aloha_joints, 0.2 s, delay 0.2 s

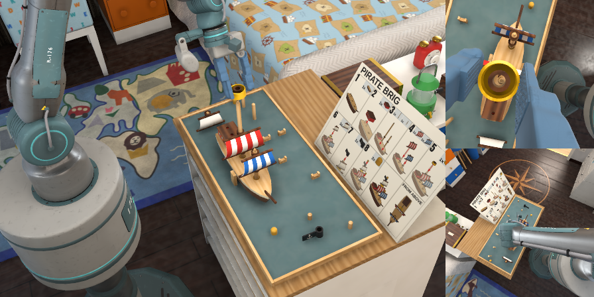R joints -26 20 112 -30 57 -61, 492 116 330, 11 -41 -91, -96 -28 0, 39. Torso joints 279. Base. Camera 425 -875 1152, 2 70 -72, 99 -13 -10
[-0.462, 0.343, 1.948, -0.516, 1.000, -1.073, 0.44, 0.279, 0.000, 0.000, 0.000]

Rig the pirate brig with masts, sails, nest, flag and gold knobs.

[-0.468, 0.351, 1.951, -0.513, 0.991, -1.066, 0.30, 0.279, 0.000, 0.000, 0.000]
